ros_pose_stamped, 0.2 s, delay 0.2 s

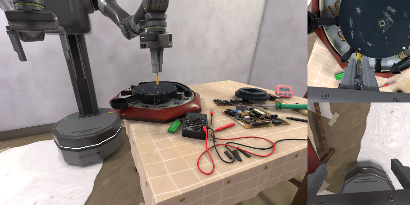R 599 26 782, 0 0 -100, 0 -100 0, 110. L 659 382 723, 0 0 -100, -36 93 0, 10. Camera 1150 207 795, -89 28 -36, 32 95 -3
right_pose: {position: {x: 0.5988, y: 0.0257, z: 0.7823}, orientation: {x: 1.000, y: 0.000, z: -0.001, w: 0.001}}
right_gripper: {position: 0.1100}
left_pose: {position: {x: 0.6590, y: 0.3824, z: 0.7226}, orientation: {x: 0.182, y: -0.983, z: -0.002, w: 0.001}}
left_gripper: {position: 0.0105}

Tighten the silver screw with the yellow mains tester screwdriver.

right_pose: {position: {x: 0.5987, y: 0.0256, z: 0.7823}, orientation: {x: 1.000, y: 0.000, z: -0.001, w: 0.001}}
left_pose: {position: {x: 0.6593, y: 0.3830, z: 0.7193}, orientation: {x: 0.199, y: -0.980, z: 0.001, w: -0.001}}
left_gripper: {position: 0.0013}
